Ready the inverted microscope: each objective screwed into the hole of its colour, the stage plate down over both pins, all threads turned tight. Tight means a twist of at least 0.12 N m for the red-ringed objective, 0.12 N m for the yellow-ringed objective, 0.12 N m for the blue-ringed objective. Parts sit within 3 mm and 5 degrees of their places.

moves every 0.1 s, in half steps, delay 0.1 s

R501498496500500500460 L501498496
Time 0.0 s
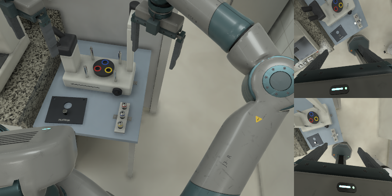C556 R518637383500600500587500450128e571584317 L427631384500600500587500450128e350570349

R505504493500500500460
R511514486500500500460
R523536472500500500460
R537558454500500500467
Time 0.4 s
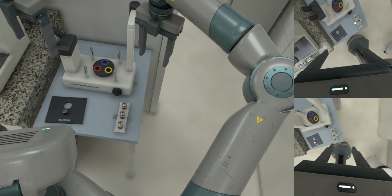C556 R519637383500600500587500450076e572584317 L427631384500600500587500450128e350570349

R552580438
R560592428
R565602422e591546448
R565604420
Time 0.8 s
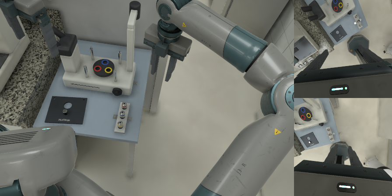C556 R526649375500600500587500450043e583589312 L427631384500600500587500450128e350570349

R565606420
R563604420
R563606420
R565606420e572560438
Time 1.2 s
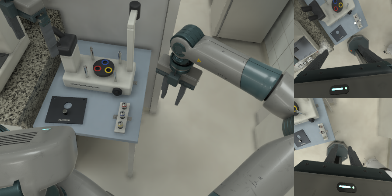C556 R537668361500600500587500450043e597597303 L427631384500600500587500450128e350570349

R565606420e569560435
R565604420e566562431
R565606420e562566430
R565606420
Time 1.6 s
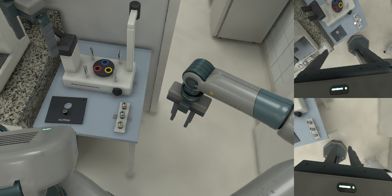C556 R548686349500600500587500450043e608607292 L427631384500600500587500450128e350570349

R565606420
R565606420
R565604422
R563602424e540564414
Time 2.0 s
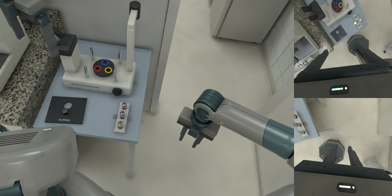C556 R557701338500600500587500450043e618619280 L427631384500600500587500450128e350570349

R555590431
R545572443
R532550459
R519532475
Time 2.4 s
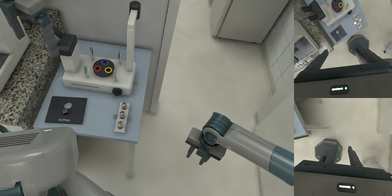C556 R567716327500600500587500450043e623628267 L428631384500600500587500450128e350571349

R511518486
hold
hold
hold
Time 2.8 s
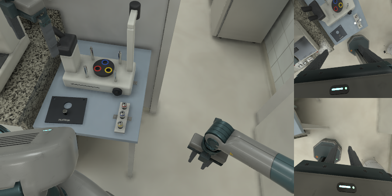C556 R569721324500600500587500450043e624631263 L427631384500600500587500450128e350570349

hold
hold
hold
R498496498
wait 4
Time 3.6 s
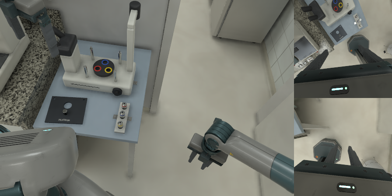C556 R569721323500600500587500450043e624631263 L427631384500600500587500450128e350570349

B501504504
B504514516
B507529532
B510542547
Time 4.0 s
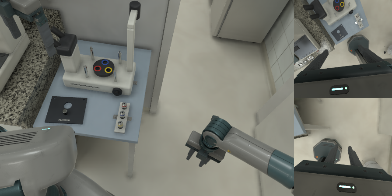C556 R566721328499600500588501453043e623631267 L423630384499600500588501453128e347570349

B512553558
B514560566
B514562569
B513560567
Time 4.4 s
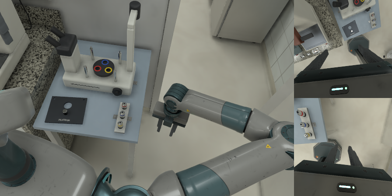C556 R539721357500600500594500466043e604631306 L389631392500600500594500466128e318571344

B511554560
B510544550
B507531537
B504517520
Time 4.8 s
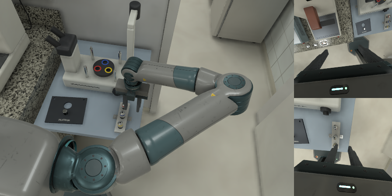C556 R500720385501600500599499484043e576631345 L345631392501600500599499484128e288571333

hold
hold
hold
hold
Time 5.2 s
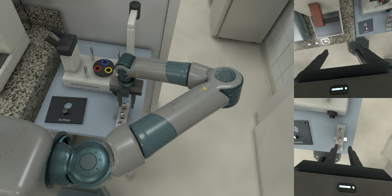C556 R497721388500600500599500486043e570631351 L343630391500600500599500486128e283570330

hold
hold
hold
hold
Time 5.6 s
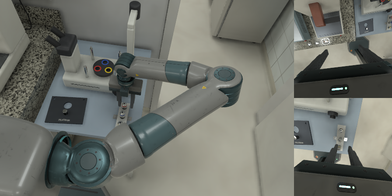C556 R496721388500600500599500486043e570631352 L341631392500600500599500486128e283571331

hold
hold
hold
hold
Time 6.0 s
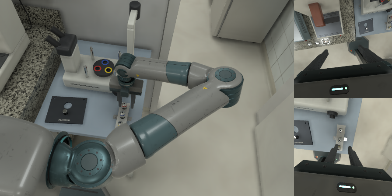C556 R496721388500600500599500486043e570631352 L342631392500600500599500486128e283570331

E490500
E466500
E433499
E399498
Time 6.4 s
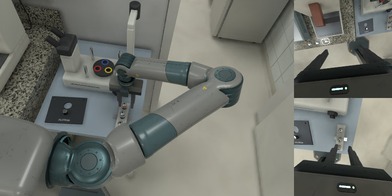C556 R496721388500600500599500486043e570631352 L342631392500600500599500486128e283570331

E376498
E369498
E379498
E406499
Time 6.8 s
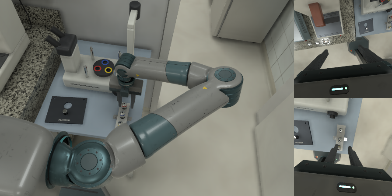C556 R496721388500600500599500486043e570631352 L342631392500600500599500486128e283570331

E442499
hold
hold
hold
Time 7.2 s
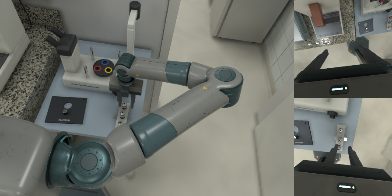C556 R496721388500600500599500486043e570631352 L342631392500600500599500486128e283570331

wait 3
R496508499
R492522502
R485544506
R480560510500498500500
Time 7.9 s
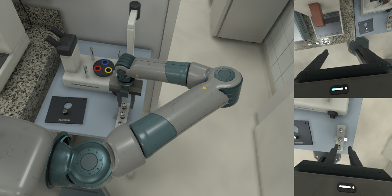C556 R496722388500600500599500486043e569632353 L342631391500600500599500486128e283570331

R476564511
R480556510
R485538506
R492524502
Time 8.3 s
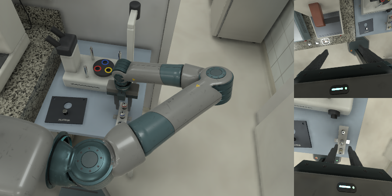C556 R492732390500600499599500487043e566638358 L342631392500600500599500486128e283570331

R496512501
hold
hold
hold
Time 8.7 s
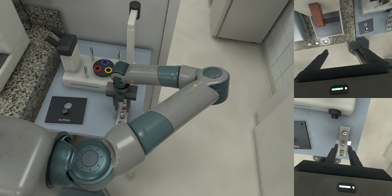C556 R491735390500600500599500487043e565640359 L342631391500600500599500486128e283570331

hold
R499510498
R499524498
R499548498e492522510
R499564498
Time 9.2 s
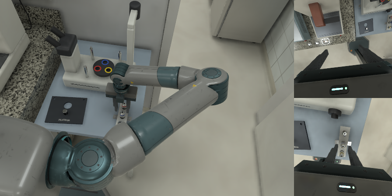C556 R491736391500600500599500487043e565641360 L342631391500600500599500486128e283570331

R499566498
R502558499
R501542498
R500526500
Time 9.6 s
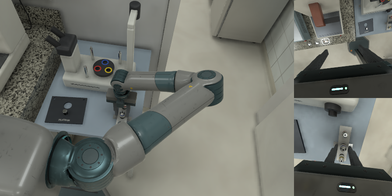C556 R491748391500600499599500487043e563646361 L342631392500600500599500486128e283570331

R499514498
hold
hold
R499498498502498499460
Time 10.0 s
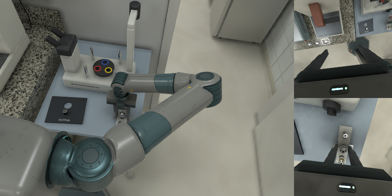C556 R491750391500600500599500487043e563648362 L342631392500600500599500486128e283570331

R499498498500498500460
R501498498500500500462
R501498498500500500500
hold
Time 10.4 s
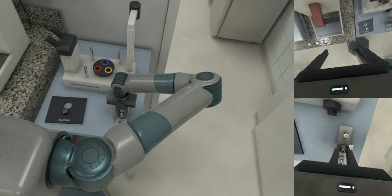C556 R491750391500600500599500487024e563648362 L342631392500600500599500486128e283570331

hold
R499488498
R499476498
R500450500
R500426500
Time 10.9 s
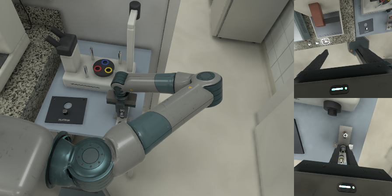C556 R491748391500600500599500487024e563648361 L342631392500600500599500486128e283570331

R497396503500496500500e506436492 Le503500503
R496374509500492500500e501422496
R488364526500484500500e493416504
R482364542498480501500e483418513
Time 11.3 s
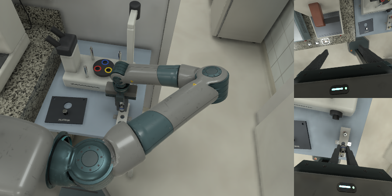C556 R491732392500600501599500490024e565639360 L342631392500600500599500486128e283570331

R472380567498476501500
R464396590500474500500
R457422611500472500500
R452444622502472499500
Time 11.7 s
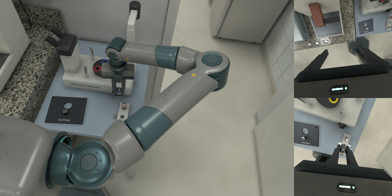C556 R487713403500600500600500503024e561627363 L342631391500600500599500486128e283570331

R449468629502474499500e417484576
R447482634502474499500
R447492634502474499500
R447496636502474499500
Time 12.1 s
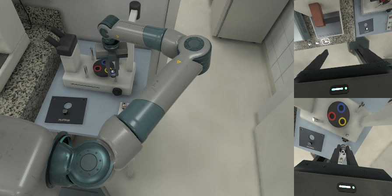C556 R478708424500600499598500518024e548624375 L342631392500600500599500486128e283570330

R447498636504474499500
R449500636504474501500
R451512627504474501500
R458528615504474501500
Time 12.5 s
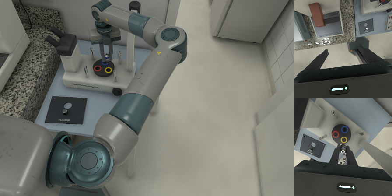C556 R470707444500600499595500531024e532626387 L342631392500600500599500486128e283570330

R470546582504478499500
R482556550504482499500
R495550522
R502536506502494499500
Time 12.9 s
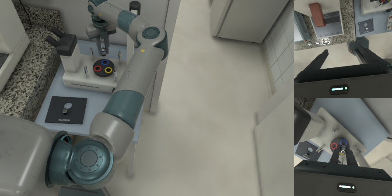C556 R464713459500600499590500543024e518633394 L342631392500600500599500486128e283570330

hold
hold
hold
R501500498
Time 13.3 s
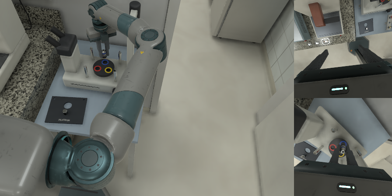C556 R464718460500600500589500546024e517636395 L342631391500600500599500486128e283570330

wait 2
R501498498
hold
R501504498e494500502
R501516496
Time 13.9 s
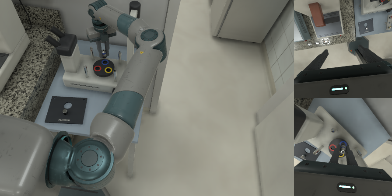C556 R464718461500600500589500545024e517636395 L342631392500600500599500486128e283570330

R503530495
R503542495
R503542497
R503532497
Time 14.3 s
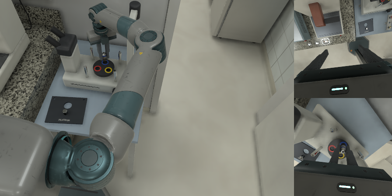C556 R464722460500600500589500545024e517638395 L342631392500600500599500486128e283571330

R501520498
R501514498
R501508498501524502500
R501504498501568502500
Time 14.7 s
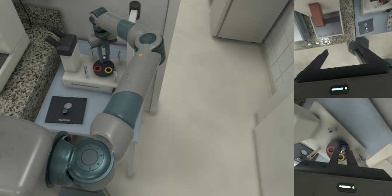C556 R465728460500600500589500545024e516640395 L342631392500600500599500486128e283571330

R501500498500610500500
R501500498500634500500
R501500498500644500500e492490502
R501500498501646502500
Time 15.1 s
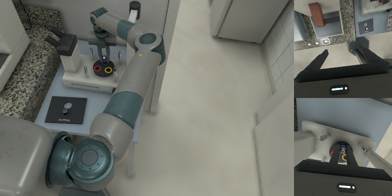C556 R465728460500600500599500490024e516640395 L342631392500600500599500486128e283571330

R501500498500646500500
R501500498500646500500
R501500498500646500500
R501500498500646500500
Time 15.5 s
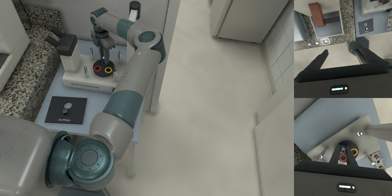C556 R465728460500600500560500420024e516638395 L342631392500600500599500486128e283570330

R501500498500646500500e492492502
R501500498500646500500
R501500498500646500500
R501500498500646500500
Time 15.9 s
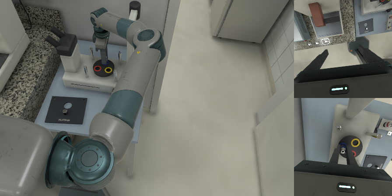C556 R465728460500600500483500401024e515637395 L342631391500600500599500486128e283570330

R499500498500646500500
R499500496500646500500e488486503
R499500496500646500500
R499500498500648500500
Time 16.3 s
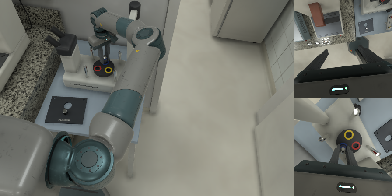C556 R465728460500600500423500437024e515635395 L342631391500600500599500486128e283570330

R499500498500648500500
R499500498500646500500
R499500498500646500500
R499500498500646500500e484482502
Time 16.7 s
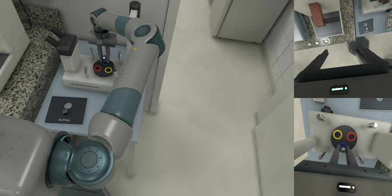C556 R465728460500600500401500514024e514632396 L342631391500600500599500486128e283570330

R499500498500646500500
R499498498500646500500
R499496498500646500500
R499494498500646500500
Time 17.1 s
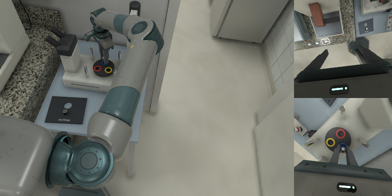C556 R465728460500600500451500587024e512629396 L342631392500600500599500486128e283571330

R499492498500646500500
R499492498501646502500
R499490498500622500500
R499490498500578500500
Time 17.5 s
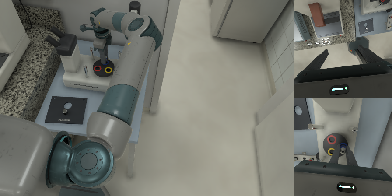C556 R465728460500600500529500596024e510626396 L342631392500600500599500486128e283571330

hold
R499490498500512500500
hold
hold
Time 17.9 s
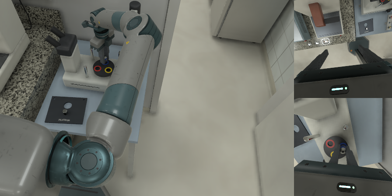C556 R465728460500600500552500585024e509624396 L342631392500600500599500486128e283571330

hold
R499492498501454502510
R499494498500406500507
R503498497500368500500e508520500
